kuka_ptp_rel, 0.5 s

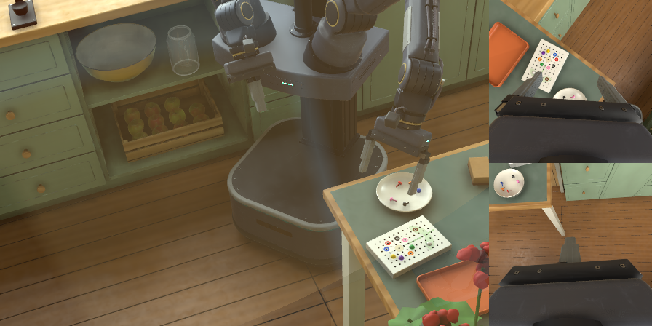R joints -72 48 -44 96 49 31 130, 465 166 927, 37 47 -80, 79 -61 0, 0. L joints 54 29 29 73 -13 50 -40, 539 527 916, 48 -7 -88, -14 -99 0, 110. Torso joints 416. Camera 1577 965 2032, -57 -45 -68, -54 84 -10

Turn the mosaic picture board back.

L: PTP_REL {A1 -0.14, A2 -3.46, A3 -0.94, A4 4.61, A5 0.17, A6 -3.04, A7 3.92}
